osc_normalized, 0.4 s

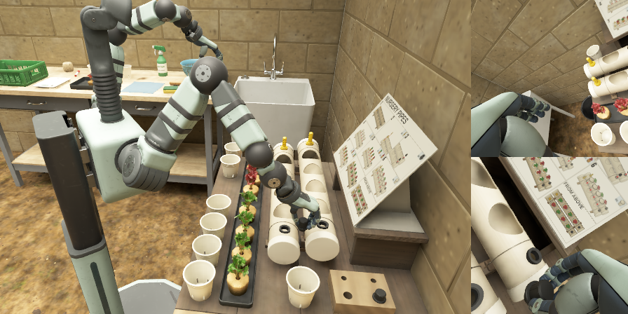R 422 -461 183, 3 0 -100, 89 -45 2, 19, tips 13 23 104, 18 55 106, 3 54 105, -10 49 102. L 467 149 482, 0 0 -100, -100 0 0, 81, tips 13 10 103, 18 -89 104, 3 -89 105, -11 -90 102. Base. Camera -118 -952 796, 47 73 -50, 84 -54 0

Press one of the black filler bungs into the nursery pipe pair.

[-0.026, 0.353, -0.152, -0.006, 0.011, 0.057, 0.89, 0.000, 0.000, 0.000, 0.000, 0.000, 0.000, 0.000, 0.000, 0.000, 0.000, 0.000, 0.000, 0.000, 0.008, -0.001, 0.000, 0.000, 0.000, -1.00, 0.000, 0.000, 0.000, 0.000, 0.000, 0.000, 0.000, 0.000, 0.000, 0.000, 0.000, 0.000, 0.000, 0.000, 0.000]
